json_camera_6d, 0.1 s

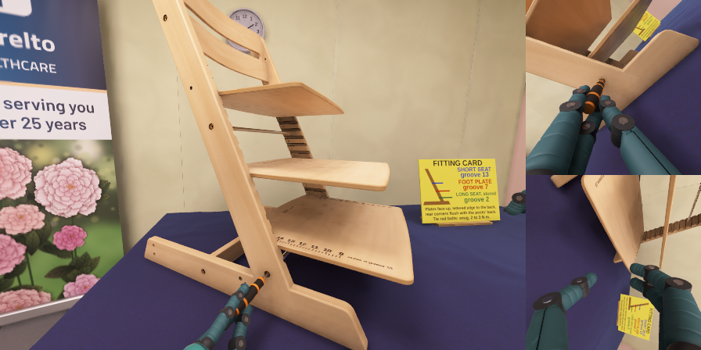R 389 78 307, -25 37 90, -16 -93 34, 46, tips 0 -32 145, 12 31 147, -12 31 146. L -24 244 365, 48 -17 86, 59 79 -17, 0, tips 0 -13 147, 12 -42 157, -12 -16 157. Base. Head 0 9. Camera 361, 0 -99 -15
{"right": {"position": [0.389, 0.078, 0.307], "rotation": [-0.954, 0.053, -0.294, -0.155, -0.929, 0.335], "gripper": 0.046, "thumb": [0.000, -0.032, 0.145], "index": [0.012, 0.031, 0.147], "middle": [-0.012, 0.031, 0.146]}, "left": {"position": [-0.024, 0.244, 0.365], "rotation": [0.652, -0.584, -0.483, 0.585, 0.793, -0.168], "gripper": 0.000, "thumb": [0.000, -0.013, 0.147], "index": [0.012, -0.042, 0.157], "middle": [-0.012, -0.016, 0.157]}, "base": [0.000, 0.000, 0.000], "head": [-0.002, 0.150]}

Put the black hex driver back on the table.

{"right": {"position": [0.389, 0.078, 0.307], "rotation": [-0.954, 0.053, -0.293, -0.155, -0.929, 0.335], "gripper": 0.046, "thumb": [0.000, -0.032, 0.145], "index": [0.012, 0.031, 0.147], "middle": [-0.012, 0.031, 0.147]}, "left": {"position": [-0.026, 0.244, 0.362], "rotation": [0.648, -0.584, -0.488, 0.595, 0.789, -0.154], "gripper": 0.000, "thumb": [0.000, -0.053, 0.113], "index": [0.012, 0.021, 0.144], "middle": [-0.012, -0.007, 0.156]}, "base": [0.000, 0.000, 0.000], "head": [-0.002, 0.150]}
